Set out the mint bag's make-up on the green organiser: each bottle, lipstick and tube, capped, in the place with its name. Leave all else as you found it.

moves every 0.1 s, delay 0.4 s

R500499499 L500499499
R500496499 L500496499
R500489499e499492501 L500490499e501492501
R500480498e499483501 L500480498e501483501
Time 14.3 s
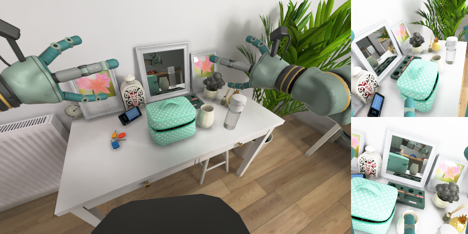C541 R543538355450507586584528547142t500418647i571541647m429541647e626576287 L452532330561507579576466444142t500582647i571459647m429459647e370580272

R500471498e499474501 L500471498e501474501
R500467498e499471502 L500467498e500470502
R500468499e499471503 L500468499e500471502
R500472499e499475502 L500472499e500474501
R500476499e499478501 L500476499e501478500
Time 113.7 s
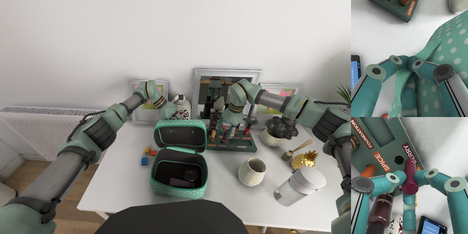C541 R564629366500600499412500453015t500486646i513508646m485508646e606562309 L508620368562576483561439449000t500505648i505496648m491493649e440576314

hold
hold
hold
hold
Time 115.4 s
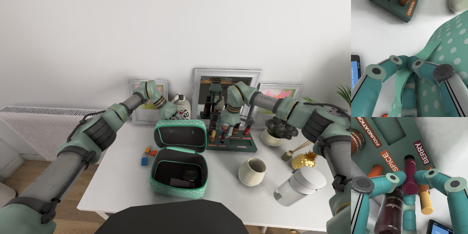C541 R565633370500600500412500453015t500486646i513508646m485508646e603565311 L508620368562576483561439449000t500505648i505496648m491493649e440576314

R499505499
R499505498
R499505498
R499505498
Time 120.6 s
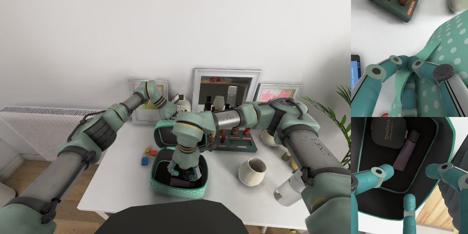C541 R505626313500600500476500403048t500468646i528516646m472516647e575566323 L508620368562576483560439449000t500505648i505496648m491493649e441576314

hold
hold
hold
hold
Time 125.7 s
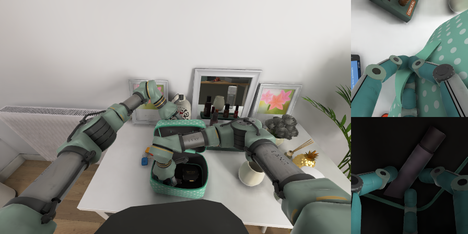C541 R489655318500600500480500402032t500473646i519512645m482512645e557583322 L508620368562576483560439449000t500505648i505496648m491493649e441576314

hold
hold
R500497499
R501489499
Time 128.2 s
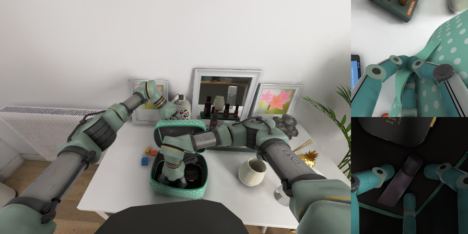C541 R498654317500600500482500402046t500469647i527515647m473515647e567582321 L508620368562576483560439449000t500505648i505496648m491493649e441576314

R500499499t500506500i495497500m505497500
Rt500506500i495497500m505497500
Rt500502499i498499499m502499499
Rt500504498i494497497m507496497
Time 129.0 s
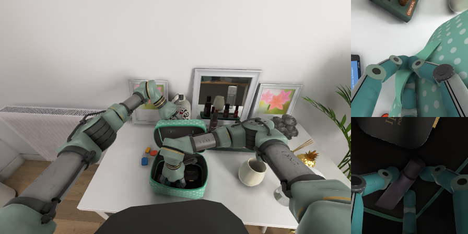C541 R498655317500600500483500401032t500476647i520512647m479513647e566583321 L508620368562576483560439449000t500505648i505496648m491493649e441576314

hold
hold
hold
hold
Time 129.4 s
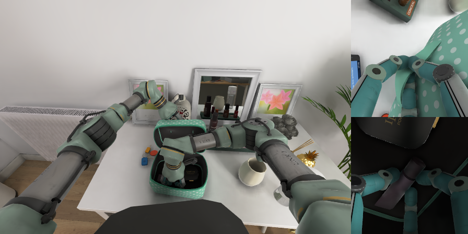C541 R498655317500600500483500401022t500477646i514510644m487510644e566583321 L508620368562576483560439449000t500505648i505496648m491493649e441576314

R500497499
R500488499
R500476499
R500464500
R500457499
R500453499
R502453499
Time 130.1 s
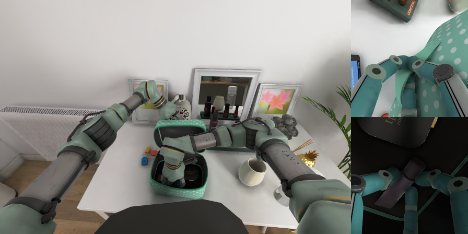C541 R498653317500600500483500401020t500477646i512510644m488510644e566582321 L508620368562576483560439449000t500505648i505496648m491493649e441576314

R507454500
R514457500
R526462501
R538469502500499499500
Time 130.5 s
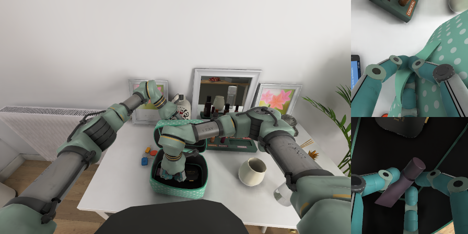C541 R498639317500600500483500401020t500477646i512510644m488510644e567574324 L508620368562576483560439449000t500505648i505496648m491493649e441576314

R551480503
R560489504500498498500
R565496504
R565499505499498499500
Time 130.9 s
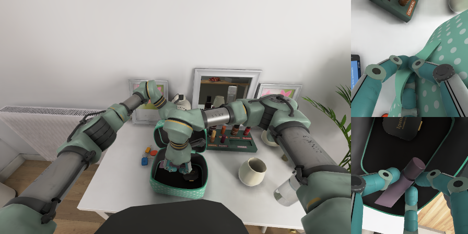C541 R504624317500600500483500401020t500477646i512510644m488510644e572563324 L508620368562576483560439449000t500505648i505496648m491493649e441576314

R564500508499498499500
R563500511
R562500516500499498500
R560500521500499498500
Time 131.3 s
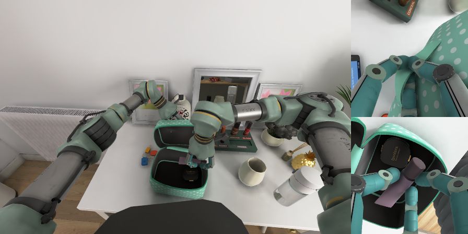C541 R525621319501600501485501401020t500477646i512510644m488510644e591558318 L508620368562576483560439449000t500505648i505496648m491493649e440576314

R558500527500498498500
R555499532
R552499536501498498500
R550499540i498494498
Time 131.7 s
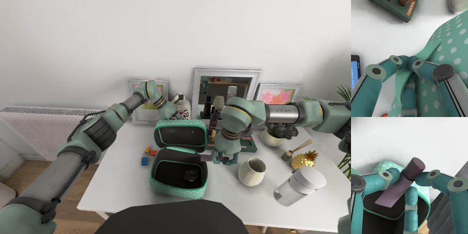C541 R547621324502600500487500401020t500477646i512510644m488510644e611556306 L508620368562576483561439449000t500505648i505496648m491493649e440576314

R547500544501498498500
R544500546
R542501547500498499500
R540503546500498499500
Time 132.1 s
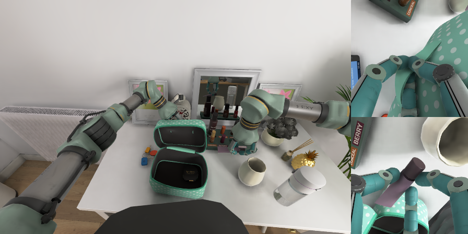C541 R567622336504600499489500401020t500477646i512510644m488510643e621554296 L508620368562576483561439449000t500505648i505496648m491493649e440576314

R534508540
R528514532501499498500
R520519522
R514522515t500509497i497495498m502494499
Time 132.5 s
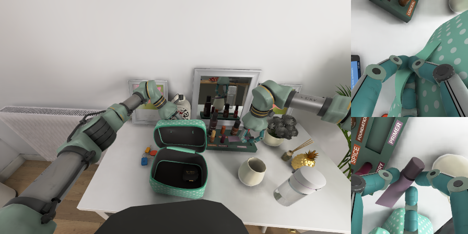C541 R584622353505600499491500400020t500477646i513509644m489510643e622553295 L508620368562576483561439449000t500505648i505496648m491493649e440576314

R508524509
R505525506
R502527503
R501527501
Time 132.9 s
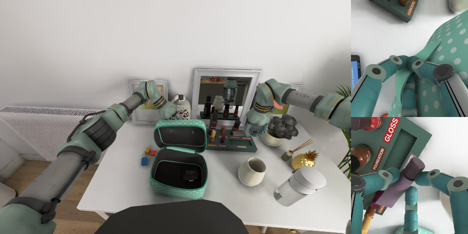C541 R594629364506600499492500400020t500477646i512509644m489510644e617556300 L508620368562576483561439449000t500505648i505496648m491493649e440576314

R500525499
R500521499
R499513499
hold
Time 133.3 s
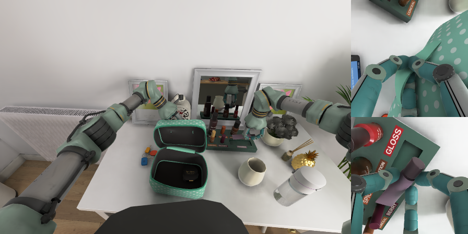C541 R596639366506600500492500400019t500477646i512509644m489510644e615562302 L507620368562576483561439449000t500505648i505496648m491493649e440576314

hold
hold
hold
hold
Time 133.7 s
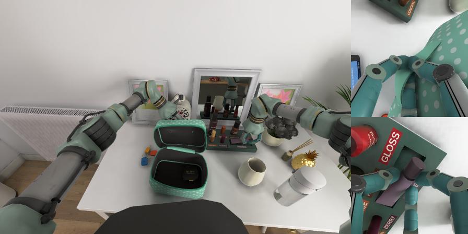C541 R596645366506600500492500400019t500477646i512509644m489510644e614565302 L507620368562576483561439449000t500505648i505496648m491493649e440576314

hold
R499497498
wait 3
R499499499500499500500
R499501499500498501500
R499503499500497503500i498495498m501493497
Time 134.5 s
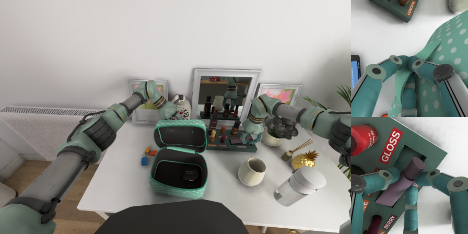C541 R596645366506600500492500400019t500477646i512509644m489510644e614565302 L508620368562576483561439449000t500505648i505496648m491493649e440576314

R500504499501497504500
R500505499501497504500
R500505499501498504500
R499504499500498503500
R499504499
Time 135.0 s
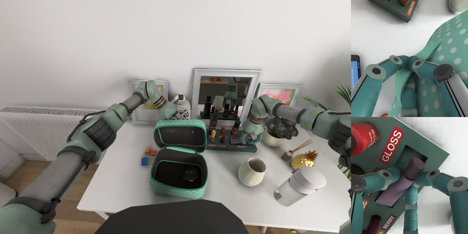C541 R596646367504600500494500400019t500477646i512509644m489509644e614565302 L508620368562576483561439449000t500505648i505496648m491493649e440576314

R499504499
R499504499
R499502499
R499498499
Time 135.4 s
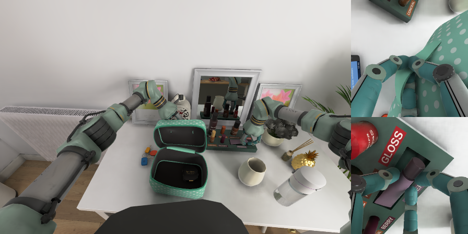C541 R596649367500600501497501400019t500477646i512509644m488509644e615567301 L508620368562576483561439449000t500505648i505496648m491493649e440576314

hold
hold
hold
hold
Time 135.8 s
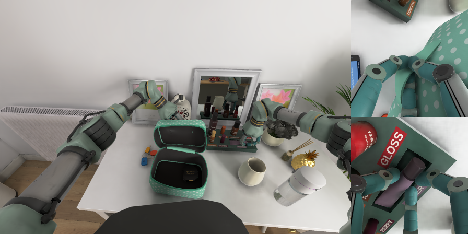C541 R596650367500600501497501400019t500478646i512510644m488509644e614568301 L508620368562576483561439449000t500505648i505496648m491493649e440576314

hold
Ri498495499m502495498 L499497497
Rt500504498i499498499m501497499 L498490490503502501500
Rt500499500i501500500m499500500 L498482482507505503500
Rt500498500i501501500m498501500 L497476473510505505500
Rt500496500i503501500m497501500 L497474466512503507500
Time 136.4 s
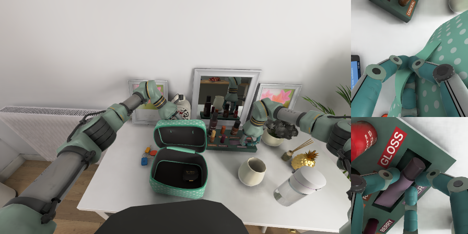C541 R596650367500600500497500400019t500477646i512510644m488509644e614568301 L508620368562576483561439449000t500505648i505496648m491493649e440576314

R499491499t500495500i504501500m496501500 L496476460514501508500
R499480499t500493501i508503501m491503502 L495478454515500509500
R500468498t500495501i509503502m491503502 L495484450516500510500
R500460498t500499500i507502502 L495489447516499510500e475498493
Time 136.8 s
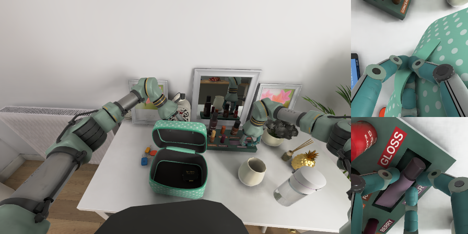C541 R596650367500600500497500400023t500476646i514511644m487511644e614568301 L507614361557581488561448440000t500505648i505496648m491493649e429576313

R500456498501500500500t500492500i512505501m488506501 L495496450514499509500e484499495
R499454499503500499500t500484500i517509501m483509501 L496501456512498508500e491500497
R499454498508500498500t500483500i517509501m482509501 L496505465510498507500
R498454498513500496500 L497507471509499506500
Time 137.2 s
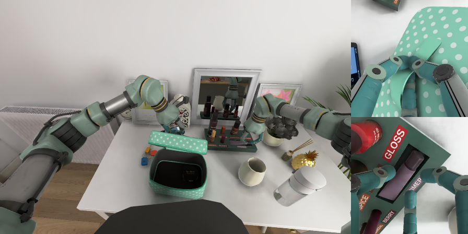C541 R596641367500600501497501400038t500470647i522514646m479514645e616563300 L505608345547588505567469432000t500505648i505496648m491493649e417574310

R498456497517500494500t500495500i506503500 L497507476507499505500
R498458497519500493500 L498507479507499504500
R498462497518500494500m499501500 L498508481506498504500t500478484i472517475m529518475
R498466497517500495500 L498509482506498504500t500502495i496503492m507505491
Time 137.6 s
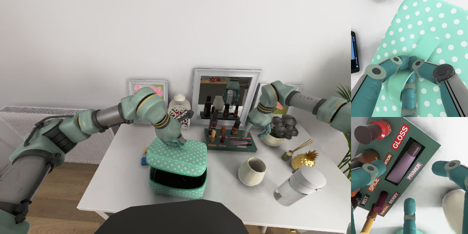C541 R596627367501600507498507400071t500455647i538522647m463522647e619557298 L504609333539590518570483431000t500505648i505496648m491493649e414574310

R499473497514500496500 L498506486504499503500t500525499i520489498m484492498
R499479498511500496500 L499503492t500529499i526485499m478488498
R499487499507500498500 Lt500532500i529482501m475485500
R498492499 Lt500515500i516490501m486492501
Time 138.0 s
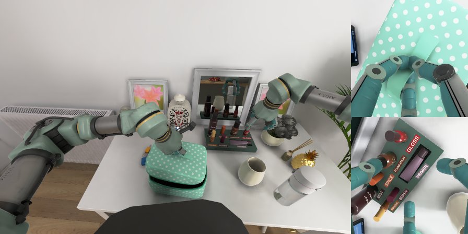C541 R596613367509595528499529404079t500452647i541524647m459524647e626552290 L503612327534590526572493431000t500505648i505497648m490494648e414573310

Lt500504500i505497500m495497500
R499498499 Lt500498501m500500501
hold
L499498497
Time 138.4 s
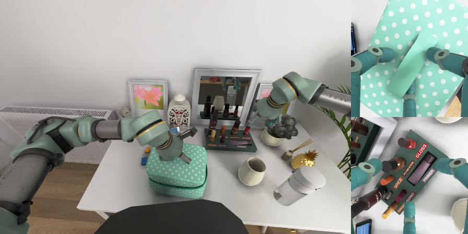C541 R596606367512591540500541409079t500452647i541524647m459524647e629551286 L503614324532590529573496431054t500537646i530483646m470483646e415573310

L499498497501500500500t500499500
L499498496
L499498496
L499498496
L499498496
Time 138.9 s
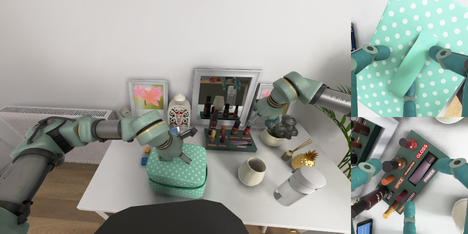C541 R596606367512591541500541409079t500452647i541524647m459524647e629551285 L503614324532590529572496431057t500537647i532482646m468482647e415573310

L499498495
hold
L499498496t500502500i501499501m499499500
L497492495
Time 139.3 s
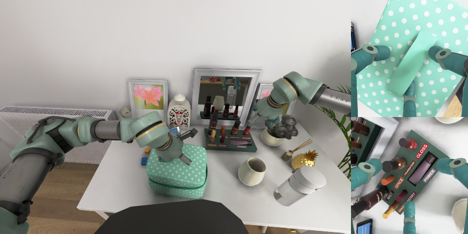C541 R596606367512591541500541409079t500452647i541524647m459524647e629551285 L503613323532590530573497431056t500536647i532482646m469482647e415573310

L494484493i501499500
L490477491
L487474490499500499500t500498500i498501500m502501500
L480478490498500498500t500495500i496503500m505503500
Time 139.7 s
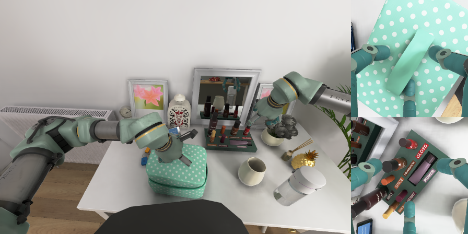C541 R596606367512591541500541409079t500452647i541524647m459524647e629551285 L502613322532590530572497431058t500537647i532481647m468482647e415572310

L472484490497501496500t500495500e468502486
L460493490496502494500t500495500i496503500m505503500e452515474
L449499489494503491500t500498500i498501500m501501500
L442503489493503489500t500491498i489506497m510506497
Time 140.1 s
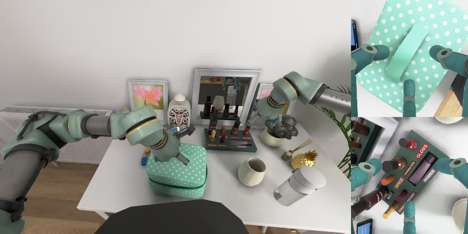C541 R596606367512591541500541409079t500452647i541524647m459524647e629551285 L499606319532590529573496431058t500537647i532481647m468482647e413568310

R499498498500500499500 L439505489492503488500t500499500i498501500m502501500
L440511489492503488500t500489497i487508495m514508495
L443519490491503488500t500502501i502498501m497498501
L456533492491503488500i503498501
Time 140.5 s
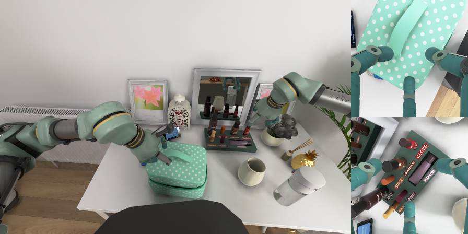C541 R596606367512591541500541409079t500452647i541524647m459524647e629551285 L485604316540589523570486430047t500532647i528484647m473484647e398571302

L471546495492503488500
L487556498493503489500
L497560500494502490500
L503557501495502492500
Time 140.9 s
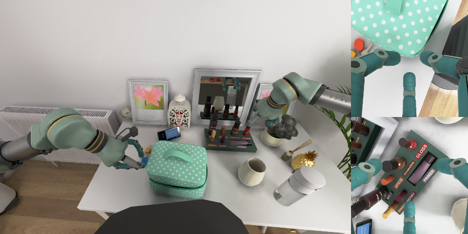C541 R596606367513591541500541409079t500452647i541524647m459524647e630551285 L465609312554583512564469430032t500526646i521488645m480489645e375578279

L505552501496501494500
L506545501497501496500
L507540501
L507532501
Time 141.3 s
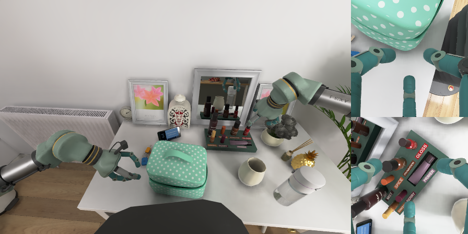C541 R596606367513591540500541409079t500452647i541524647m459524647e630551286 L461628312565576503556454431042t500529647i525485646m475485646e369588265

L506525501
L504515500
L502507499
hold
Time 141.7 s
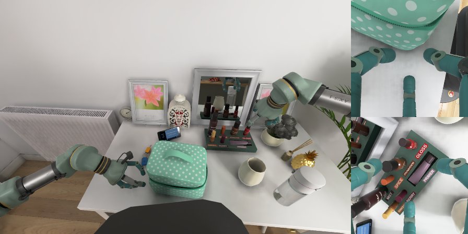C541 R596606367513591540500541409079t500452647i541524647m459524647e629551286 L463644312569572499553449432042t500529647i525485646m475485646e372597262

hold
hold
L507499499500499500500
L515499500500498500500
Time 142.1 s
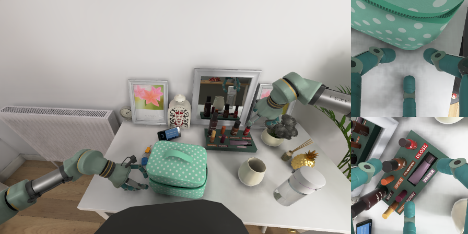C541 R596606367513591540500541409079t500452647i541524647m459524647e629551286 L464650313569573500553449432042t500529647i525485646m475485646e375601262

L523499501
L526499503500498500500
L527499505
L527499506500498500500
L526499507
